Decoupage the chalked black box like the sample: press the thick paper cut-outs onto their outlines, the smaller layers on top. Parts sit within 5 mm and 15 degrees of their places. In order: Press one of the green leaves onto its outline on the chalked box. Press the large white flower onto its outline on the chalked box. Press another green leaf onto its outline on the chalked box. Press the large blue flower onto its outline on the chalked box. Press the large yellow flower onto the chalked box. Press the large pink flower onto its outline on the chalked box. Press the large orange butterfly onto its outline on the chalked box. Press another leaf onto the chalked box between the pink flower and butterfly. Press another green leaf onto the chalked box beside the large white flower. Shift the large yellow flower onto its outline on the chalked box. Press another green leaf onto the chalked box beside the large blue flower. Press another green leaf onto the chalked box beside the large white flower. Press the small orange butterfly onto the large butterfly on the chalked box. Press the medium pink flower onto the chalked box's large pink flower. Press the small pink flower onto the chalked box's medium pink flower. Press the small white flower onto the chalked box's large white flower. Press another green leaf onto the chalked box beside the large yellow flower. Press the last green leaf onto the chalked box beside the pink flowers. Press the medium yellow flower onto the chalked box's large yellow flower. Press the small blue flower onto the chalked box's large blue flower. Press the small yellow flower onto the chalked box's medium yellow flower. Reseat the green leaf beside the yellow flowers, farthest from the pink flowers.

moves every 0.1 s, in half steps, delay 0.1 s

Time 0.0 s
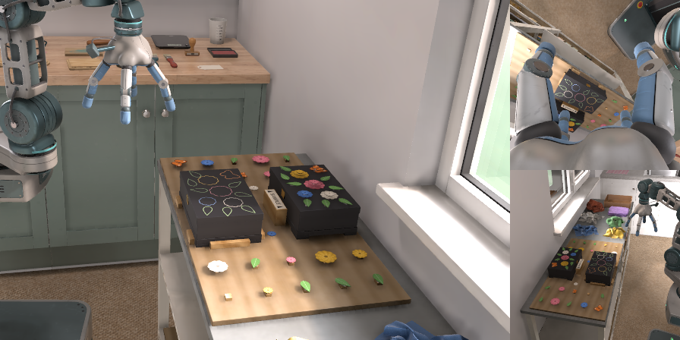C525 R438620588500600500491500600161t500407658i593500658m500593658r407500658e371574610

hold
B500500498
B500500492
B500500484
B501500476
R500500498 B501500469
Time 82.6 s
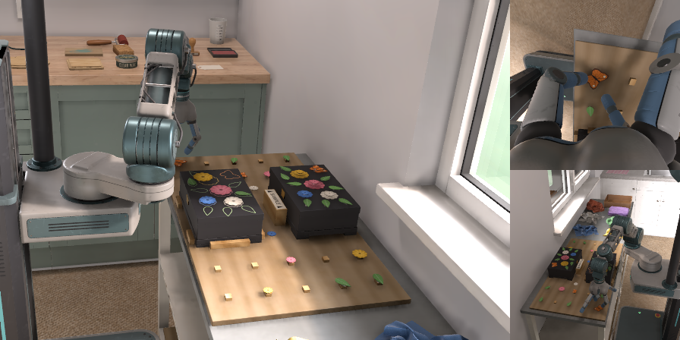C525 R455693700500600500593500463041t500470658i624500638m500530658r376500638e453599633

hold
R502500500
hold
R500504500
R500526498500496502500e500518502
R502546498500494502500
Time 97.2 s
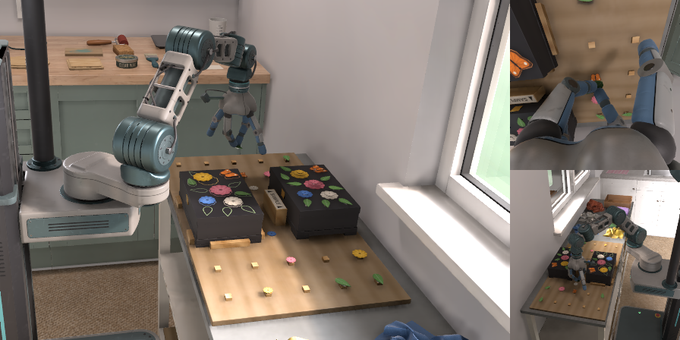C525 R499677681501600500551499586000t500492657i598500656m500511658r402500656e469594620

R502492406498406500500
R502496404498406500500
R501500400498404500500
R502502394498406500500
R501504388498410500500e467482426
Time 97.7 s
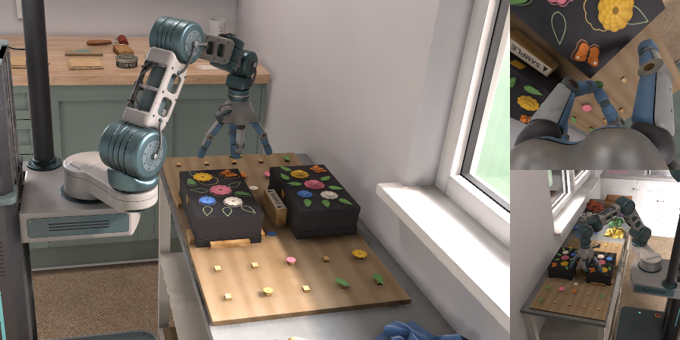C525 R499676655500600500466500594000t500492657i598500656m500511658r402500656e463585600

R501506396498426500500
R501506411498444500500
R501506435498468500500
R503508457500486500500
R502506475
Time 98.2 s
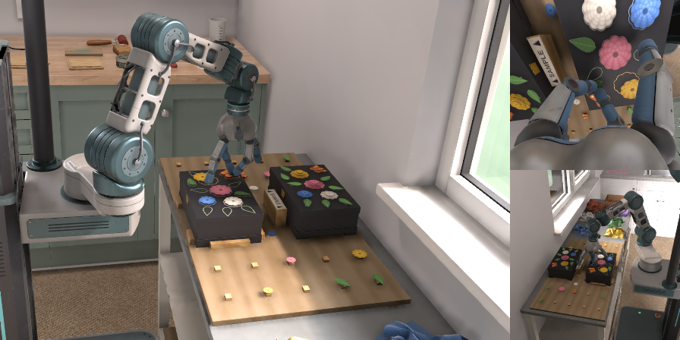C525 R499677632500600500424500565000t500492657i598500656m500511658r402500656e455581584

R500504488
R499502496
hold
hold
R502508502498518500500
R504514501498534500500
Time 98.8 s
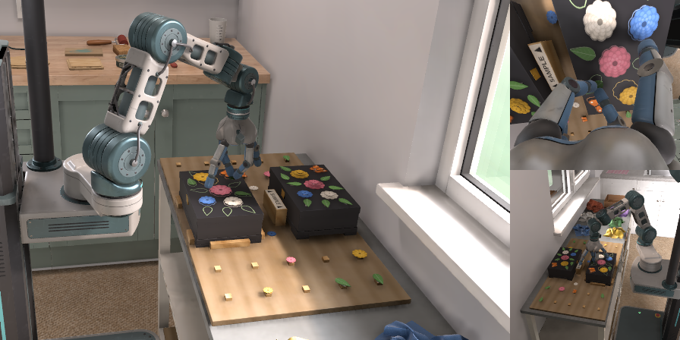C525 R500678629500600500423500564000t500492657i598500656m500511658r402500656e454581583

R504516501498530500500
R502514500500518500500
R500514500500510500500
R500516500
hold
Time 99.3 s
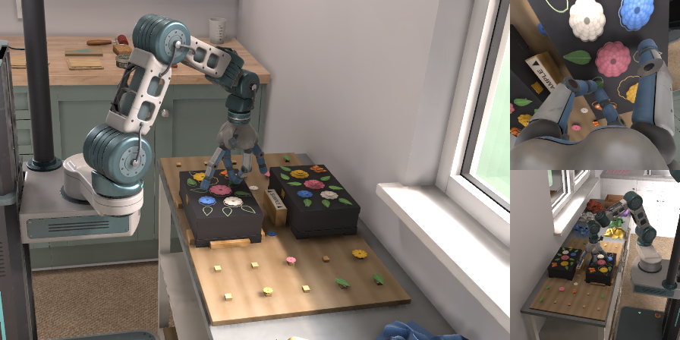C525 R500682629500600499438501579000t500492657i598500656m500511658r402500656e456582585

R500504500
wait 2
Rt500505497m500492496
Rt500504498i502500498m500494497r497500499
Rt500503498i506500497m500495497r494500497
Rt500503499i508500496m500496498r492500496
Rt500500499i511500494m500498498r490500494
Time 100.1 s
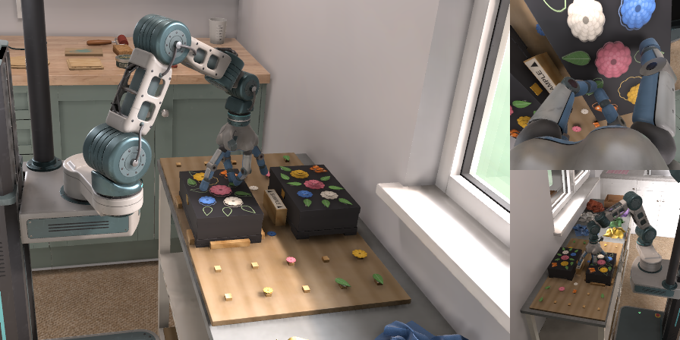C525 R500683629500600499439501579000t500492657i601500654m500510657r399500654e457582585

Rt500496500i514500491m500502500r486500491
Rt500493500i517500487m500505500r486500490
Rt500493501i512500490r486500489
Rt500493502i509500492m500506502r490500492
Rt500494501m500509502
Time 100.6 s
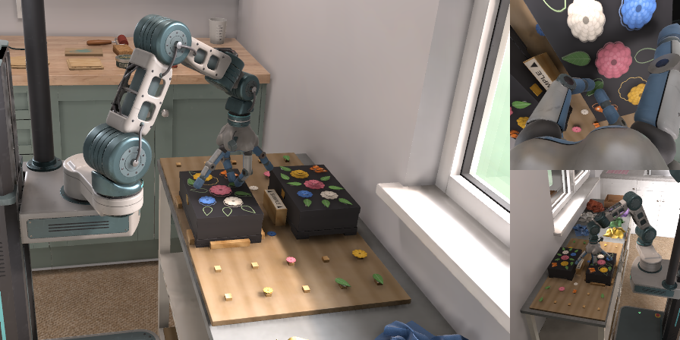C525 R500683629500600499439501579007t500485657i620500641m500512656r380500642e457582585

Rt500496500m500511502
Rt500498500m500511503r499500499
Rm500505502
Rt500497500m500503500
hold
hold
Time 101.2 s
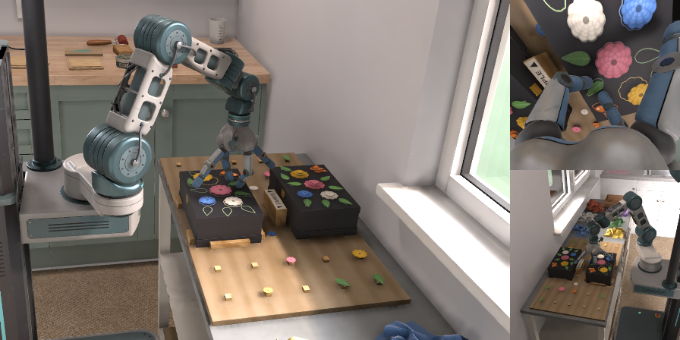C525 R500683629500600499438501579021t500481658i623500638m500521658r376500638e457582585

Rm500501500
Rm500499500
R500494500
R504488497
R509486490498500498500
R513490484
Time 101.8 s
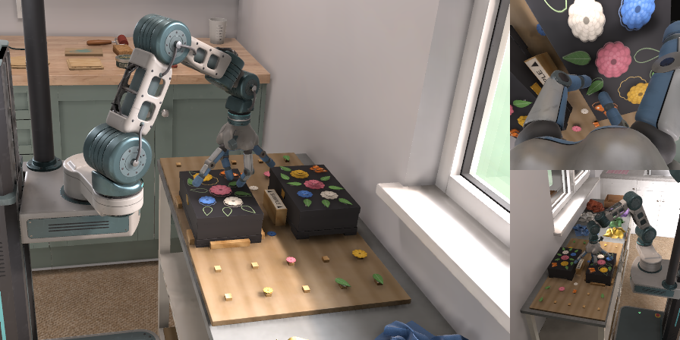C525 R501682629500600499438501579025t500478658i623500638m500522657r376500638e456582585

R513498484498500498500
R512506486495500497500
R507512493
R502512500
R500508500
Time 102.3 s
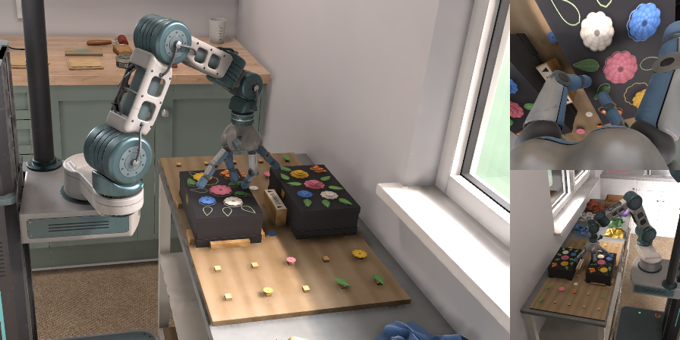C525 R503682626502600496438504579025t500478658i623500638m500522657r376500638e457582584

R500508500500500500500
hold
R502506498
Rm500502502
Rm500503502
R502504498
R505490495m500503502
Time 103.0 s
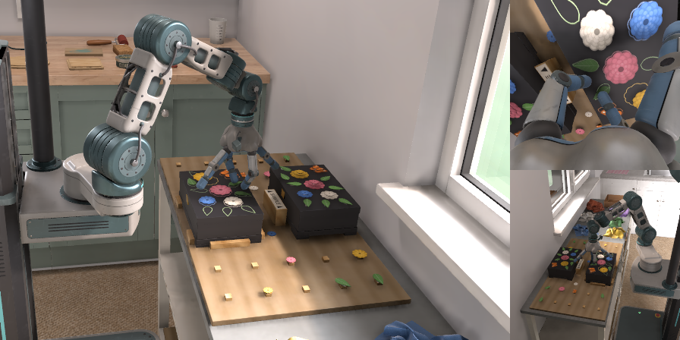C525 R503682626502600497438503578023t500478658i623500638m500520657r376500638e457582584

R512476486500504500500m500503502
R531474464500512500500m500501501
R550482437500522500500m500499500
R565492418500532500500m500499499
R574494408502540498500m500499499e521512470
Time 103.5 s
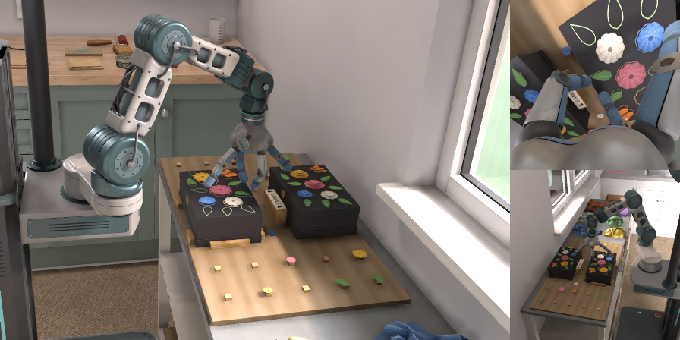C525 R511678616501600497448503585026t500478658i624500638m500523658r376500638e457581581

R575494406502546498500m500499499e525518469
R575496406502548500500
R575498406502552500500
R576502408500554498500
R576504408500554498500
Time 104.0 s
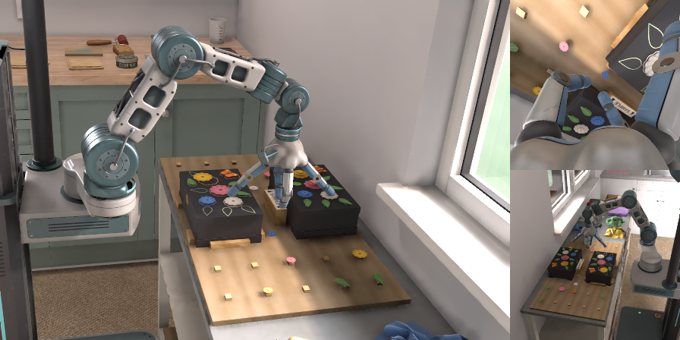C525 R532677591500600498490502599024t500478658i624500638m500521657r376500638e466585573

R576510408500554498500
R576516408502552500500
R574520408502550500500e559546466
R574526408500546498500
R570532411500542498500
